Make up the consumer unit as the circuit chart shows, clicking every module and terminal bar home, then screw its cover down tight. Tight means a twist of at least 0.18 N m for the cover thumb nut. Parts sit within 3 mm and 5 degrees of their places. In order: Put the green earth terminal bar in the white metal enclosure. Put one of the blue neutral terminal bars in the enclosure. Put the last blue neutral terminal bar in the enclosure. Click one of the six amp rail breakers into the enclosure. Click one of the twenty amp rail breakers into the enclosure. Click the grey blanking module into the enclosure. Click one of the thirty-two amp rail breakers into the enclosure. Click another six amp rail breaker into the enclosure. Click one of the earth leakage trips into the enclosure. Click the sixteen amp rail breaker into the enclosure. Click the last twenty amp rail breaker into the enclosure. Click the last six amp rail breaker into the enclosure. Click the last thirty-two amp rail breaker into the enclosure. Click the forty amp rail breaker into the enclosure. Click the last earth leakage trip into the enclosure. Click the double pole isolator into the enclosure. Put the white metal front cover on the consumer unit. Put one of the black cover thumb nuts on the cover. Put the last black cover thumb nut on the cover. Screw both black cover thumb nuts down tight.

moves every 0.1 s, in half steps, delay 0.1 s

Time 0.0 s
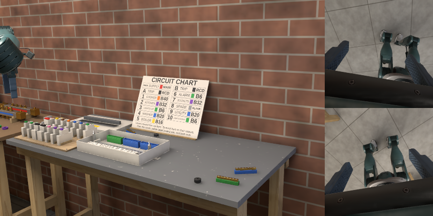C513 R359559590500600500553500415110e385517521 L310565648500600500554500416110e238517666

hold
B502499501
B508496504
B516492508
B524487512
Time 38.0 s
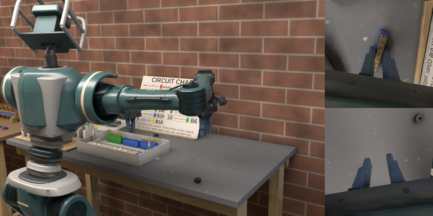C513 R538605597500600500441500419030e519555525 L455637723500600500584500555014e386574695

hold
L500490500
L500456500
L502424501
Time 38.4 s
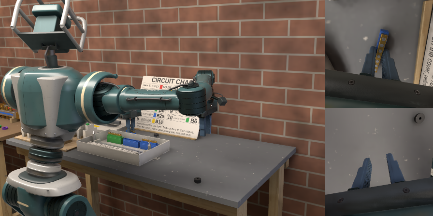C513 R538605597500600500441500419030e519555525 L455637723500600500584500555013e386574695

L503410497
L502418488
L503440467500496500500
L506464441500490500500
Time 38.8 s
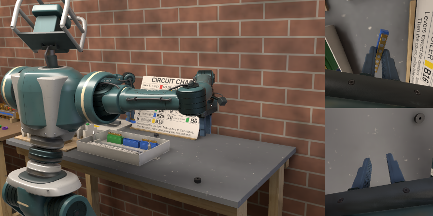C513 R538605597500600500441500419030e519555525 L456618721500600500584500555013e384566697

L511482408500480500500
L515494385500474500500
L515500372500470500500
L515500374497470501500
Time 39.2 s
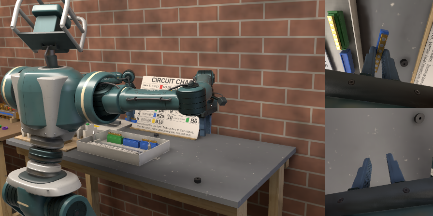C513 R538605597500600500441500419030e519555525 L458615700501600501574499567013e382565698

L512500388497474501500
L512506405498478499500
L509522427500486500500
L505538449500492500500
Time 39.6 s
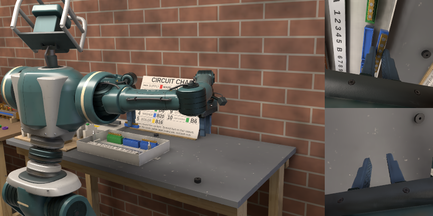C513 R538605597500600500441500419030e519555525 L460616678500600500561500579013e386567696

L502548471
L501548485
L502530494
hold
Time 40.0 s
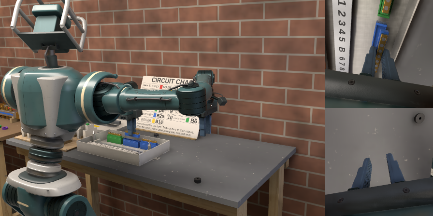C513 R538605597500600500441500419030e519555525 L460626672500600500559500580013e388572694

hold
L494506498
L491512495497500501500
L493516495
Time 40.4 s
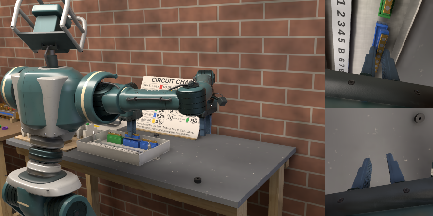C513 R538605597500600500441500419030e519555525 L460627671500600500559500580013e388572694

L499516497
L500518500
L500518500
L500520500
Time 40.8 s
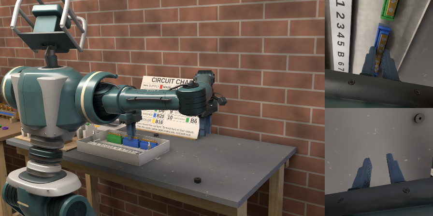C513 R538605597500600500441500419030e519555525 L459630671500600499559501580013e388574694

L498528499
L498532499
L497534501
hold
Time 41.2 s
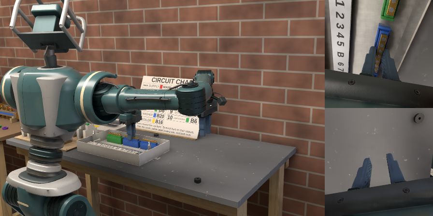C513 R537605597500600500441500419030e519555525 L460630671500600499559500580013e388574694

L497532501
L497516501
L499502502
L500500500
L500498500
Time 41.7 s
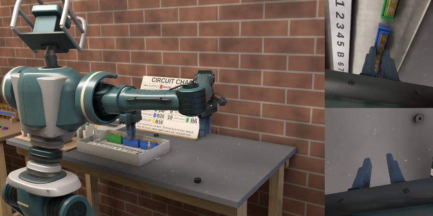C513 R538606597500600500441500419030e519555525 L459630671500600499559500580013e387574694

hold
hold
hold
L499496502
hold
hold
L500500500
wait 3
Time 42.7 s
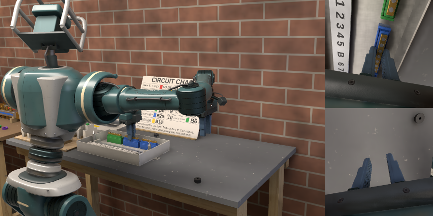C513 R538605597500600500441500419030e519555525 L459630671500600499559501580013e388574694

L500500500500500500517
L500498500
hold
L500498500
hold
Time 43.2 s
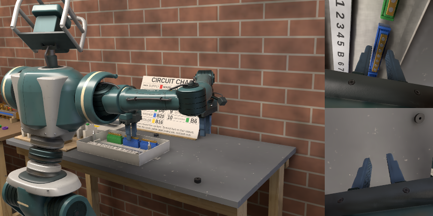C513 R538605597500600500441500419030e519555525 L460630671500600499559500580030e387574694

hold
L500490500
L500462500
L497440501
L492436506
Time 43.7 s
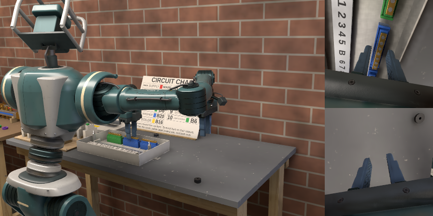C513 R538605597500600500441500419030e519555525 L459626671500600499559501580030e388573695

L478448514500498500528
L460464524
L441476536
L421488549
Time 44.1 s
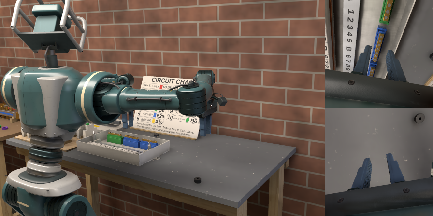C513 R538605597500600500441500419030e519555525 L455615674500600500559500581030e383567697

L405496558
L398500562
L397500563
L395502565
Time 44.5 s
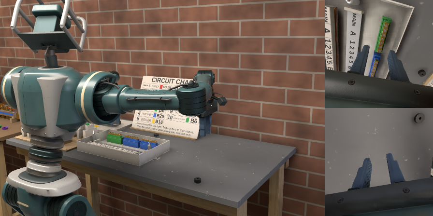C513 R538605597500600500441500419030e519555525 L439613684501600500559500581037e363566702

L397502563
L400500560
L414500552
L430500541
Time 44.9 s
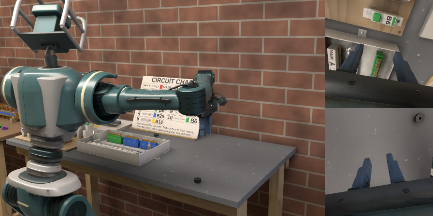C513 R538605597500600500441500419030e519555525 L415614699501600499559500581058e339566701

L454500528
L478500514502500501500
hold
hold
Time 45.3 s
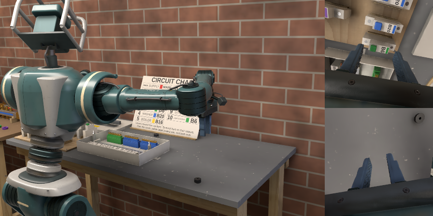C513 R538605597500600500441500419030e519555525 L404614705501600500559500581058e329565698

hold
hold
L502516501
L502532501
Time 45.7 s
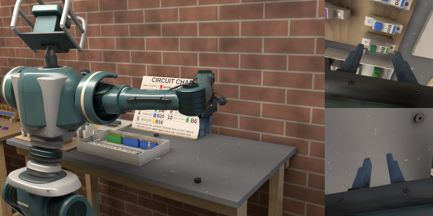C513 R538605597500600500441500419030e519555525 L404614705500600500559500581058e329565698

L500542500
L499542502
L500534500500502500500
L500526500500502500478
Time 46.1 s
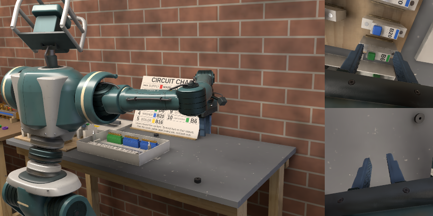C513 R538605597500600500441500419030e519555525 L404622706500600500559500581058e329568697

L500514500
hold
hold
L500494500
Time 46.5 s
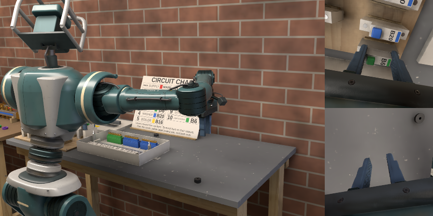C513 R538605597500600500441500419030e519555525 L404625705500600500560500580044e329569697

L500462500
L502428501
L503406499e502462505
L506406494
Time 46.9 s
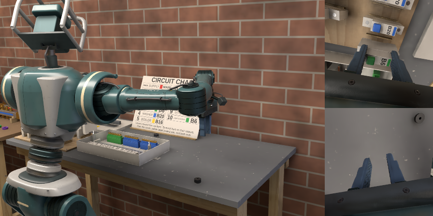C513 R538605597500600500441500419030e519555525 L404617706500600500560500580044e329567698

L523424478
L542450458
L568474433
L585490415
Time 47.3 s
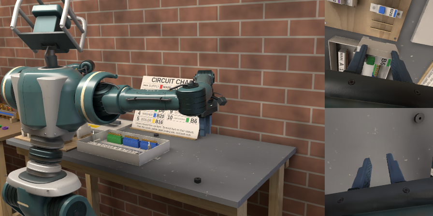C513 R538605597500600500441500419030e519555525 L410601699500600500559500580044e335561700

L593498405
L593500405
L593500405e615492498
L592500407
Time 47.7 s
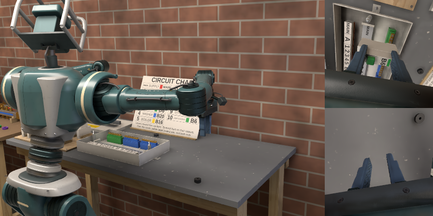C513 R538605597500600500441500419030e519555525 L430600679500600501560500580044e357560703

L593500405
L593500405
L591498405
L589500409
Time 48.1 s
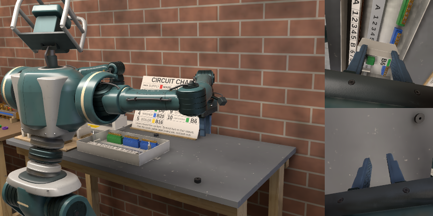C513 R538605597500600500441500419030e519555525 L449601659499600500559500580044e382559698

L582512419
L571530432
L559556447
L551576457
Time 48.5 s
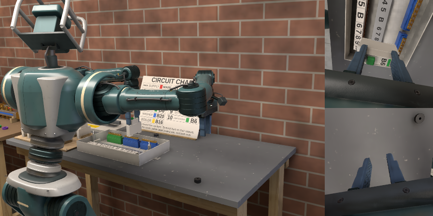C513 R538605597500600500441500419030e519555525 L465605643500600500559500580044e403559687

L538576469
L528560480
L513534492
hold
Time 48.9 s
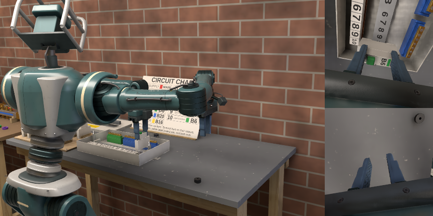C513 R538605597500600500441500419030e519555525 L473619636500600500560500580044e411566680

hold
hold
L502504501
L503512499
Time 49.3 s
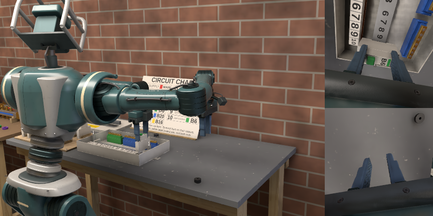C513 R538605597500600500441500419030e519555525 L473619636500600500560500580044e411566679

L503516499
L501516498498500499500
L501518498
L500520500
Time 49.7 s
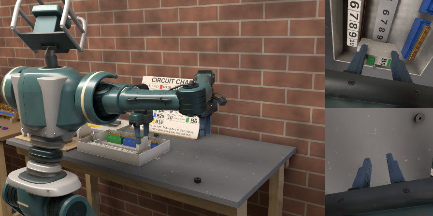C513 R538605597500600500441500419030e519555525 L474623636500600499559500580044e411568679

L499522502
L500528500
L499534502
L499536502
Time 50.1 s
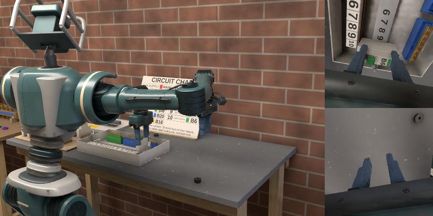C513 R537605597500600500441500419030e519555525 L474624636501600499559500580044e411569679

hold
L497532501
L497516501
L499498502
L499494502
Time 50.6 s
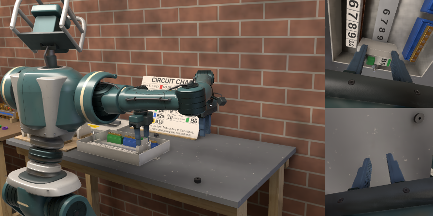C513 R538606597500600500441500419030e519555525 L474624636501600499559500580044e411569679

hold
hold
hold
L500500500500500500500
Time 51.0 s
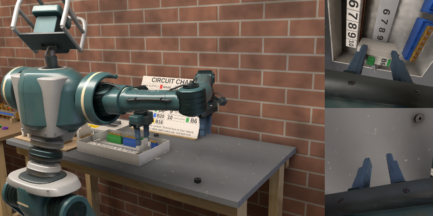C513 R538605597500600500441500419030e519555525 L474624636501600499559500580044e411569679

hold
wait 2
L500500500500500500514
L499498502
L499496502499500502500
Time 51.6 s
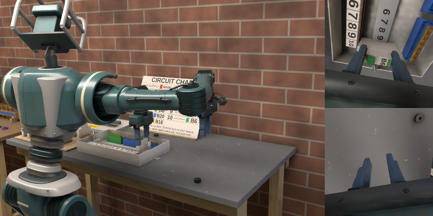C513 R538605597500600500441500419030e519555525 L474624636501600499559500580047e411569679

hold
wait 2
L498498499
L497478503
L494452506
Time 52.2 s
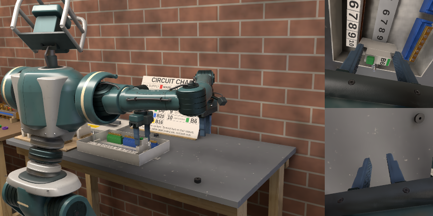C513 R538605597500600500441500419030e519555525 L474623636500600499559501580058e411569679

L477448524
L455458544
L435476564
L419492580
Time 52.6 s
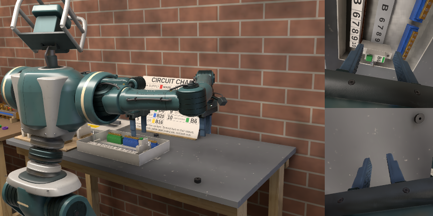C513 R538605597500600500441500419030e519555525 L470615640500600499559500580058e406564684

L409500589
L407502590
L405502589
L406502588
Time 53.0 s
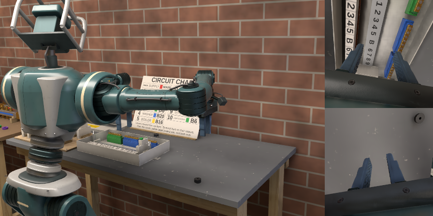C513 R538605597500600500441500419030e519555525 L451613659501600499559500580058e385564697

L407502590
L407502590
L407502588
L407502590
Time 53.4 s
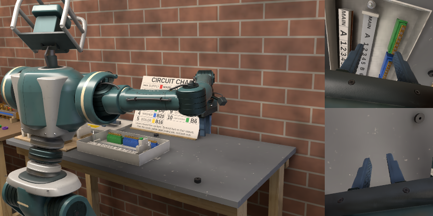C513 R538605597500600500441500419030e519555525 L433613676501600499559500580058e359564702

L407502588
L407502588502498501500
L408500586
L414500582501500503500
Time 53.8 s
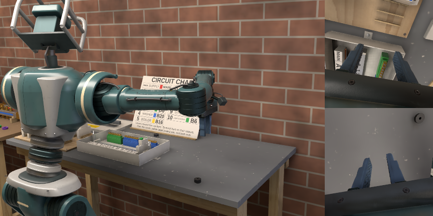C513 R538605597500600500441500419030e519555525 L411613697501600499559500581058e336563700

L427502568
L447502549
L471500528
hold
